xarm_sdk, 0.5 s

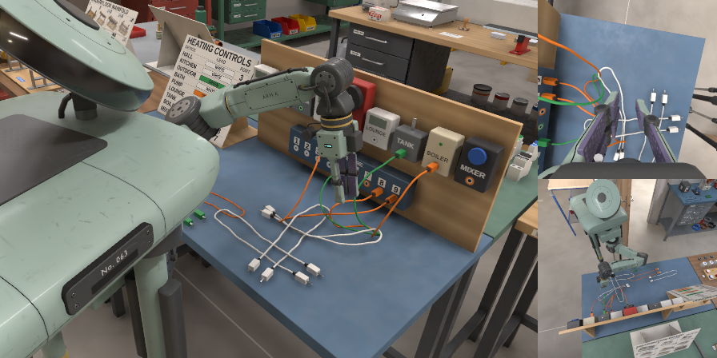R 564 -270 1028, -3 -24 -97, -98 17 -2, 26. Base. Camera -258 -466 1558, 78 35 -52, 44 -90 5
arm.set_servo_cartesian([564.2, -270.4, 1028.3, -179.1, -14.2, -100.1])
arm.set_gripper_position(183)
base.move(0.0, 0.0, 0.0)

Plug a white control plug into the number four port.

arm.set_servo_cartesian([500.0, -192.7, 985.7, -179.8, -14.5, -141.7])
base.move(0.2, -0.1, 0.0)
